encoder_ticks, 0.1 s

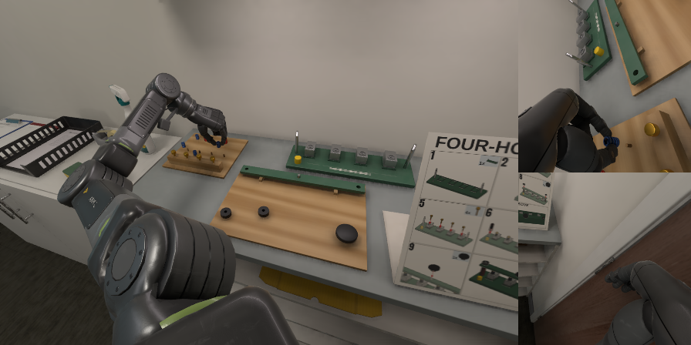R joints 119 82 -64 120 -85 102 -142, 346 -362 312, 0 0 -100, 100 0 0, 96, tips 15 -12 123, 21 106 124, 4 106 125, -13 107 122, -28 104 102. L joints 129 119 -98 78 101 -84 -78, 219 710 81, 14 22 -97, -85 53 0, 2, tips 15 -34 124, 16 -58 125, 7 -44 66, -10 -41 59, -22 -40 54. Torso joints 246. Base. Head 62 39. Camera 70 77 493, 31 68 -66, 88 -47 -7
3402,2981,1316,3414,1083,3211,435,96,15,-12,123,21,106,124,4,106,125,-13,107,122,-28,104,102,3517,3407,931,2930,3196,1089,1166,2,15,-34,124,16,-58,125,7,-44,66,-10,-41,59,-22,-40,54,246,0,0,2048,2755,2494

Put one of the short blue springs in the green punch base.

3399,2982,1314,3415,1081,3208,435,96,15,-12,123,21,106,124,4,106,125,-13,107,122,-28,104,102,3526,3385,973,2988,3159,1088,1305,0,15,-38,122,17,-54,124,7,-44,66,-10,-41,59,-21,-40,55,248,0,0,2048,2754,2493
